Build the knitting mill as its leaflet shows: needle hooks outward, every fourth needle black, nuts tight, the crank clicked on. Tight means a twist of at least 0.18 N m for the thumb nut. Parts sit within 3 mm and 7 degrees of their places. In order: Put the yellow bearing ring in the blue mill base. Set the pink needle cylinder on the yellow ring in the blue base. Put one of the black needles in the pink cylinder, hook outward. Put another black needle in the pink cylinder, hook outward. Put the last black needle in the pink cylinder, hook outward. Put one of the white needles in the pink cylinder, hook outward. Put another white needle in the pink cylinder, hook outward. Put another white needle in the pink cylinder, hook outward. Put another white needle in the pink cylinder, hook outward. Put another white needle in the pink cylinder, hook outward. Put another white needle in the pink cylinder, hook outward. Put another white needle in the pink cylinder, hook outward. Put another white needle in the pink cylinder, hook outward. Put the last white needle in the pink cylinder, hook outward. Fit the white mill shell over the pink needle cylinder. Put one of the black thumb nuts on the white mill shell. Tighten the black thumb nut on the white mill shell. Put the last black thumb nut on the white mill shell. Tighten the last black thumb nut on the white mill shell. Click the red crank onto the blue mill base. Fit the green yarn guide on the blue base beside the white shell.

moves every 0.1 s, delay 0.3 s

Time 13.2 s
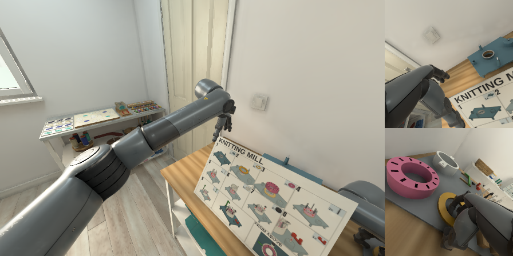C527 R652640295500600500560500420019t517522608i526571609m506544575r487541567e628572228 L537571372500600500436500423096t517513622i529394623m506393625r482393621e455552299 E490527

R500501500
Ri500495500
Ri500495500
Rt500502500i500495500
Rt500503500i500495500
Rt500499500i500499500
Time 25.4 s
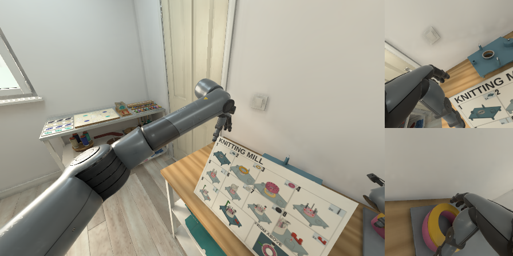C527 R685629309502600500599498486096t517480618i530613620m506614620r482611619e625583227 L537571372500600500436500423096t517513622i529394623m506393625r482393621e455552299 E490527

R500500500t500503501i500498501m500499500r500498500
Rt500509503i500498501m500499500r500499500
Rt500512504i500497501
Rt500512504i500494502m500496501r500498501
Rt500513504i500493503m500495501r500497501
hold
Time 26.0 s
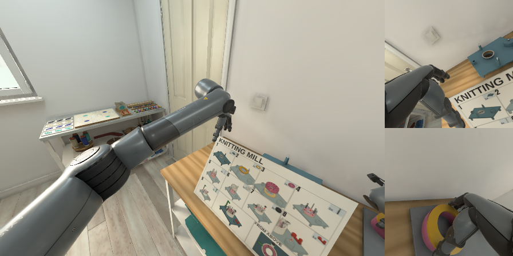C527 R685629309502600500599498486096t516485621i529608623m506610623r482604621e626583227 L537571372500600500436500423096t517513622i529394623m506393625r482393621e455552299 E490527

Rt501514504i500492503
hold
hold
Rt501516504m500495501
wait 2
R500499500
R500496500
R500486500
R498476502500499500500
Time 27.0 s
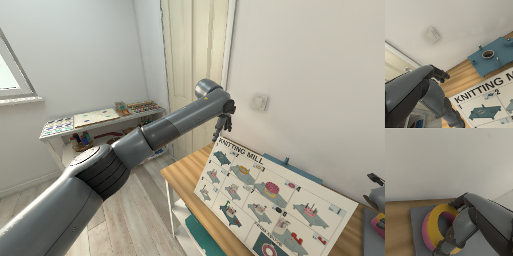C527 R685629309503600500599497486096t517486621i529607623m506610623r482603621e625583227 L537571372500600500436500423096t517513622i529394623m506393625r482393621e455552299 E490527

R489469510500492500500
R478468520500483500500
R468477528500476500500e502492498
R463488533500471500500e502493499
R461494535500469500500e502495502
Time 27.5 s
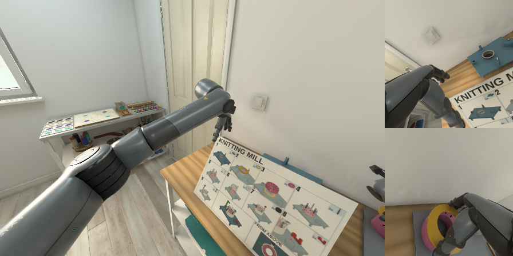C527 R680617313502600500600498499096t517486621i529607623m506610623r482603621e626581227 L536571372500600500436500423096t517513622i529394623m506393625r482393621e455552299 E490527

R461495536500469500500
R461495535500470500500
R460495536500470501500
R460494536501469501500
R461494536501469501500e504490516
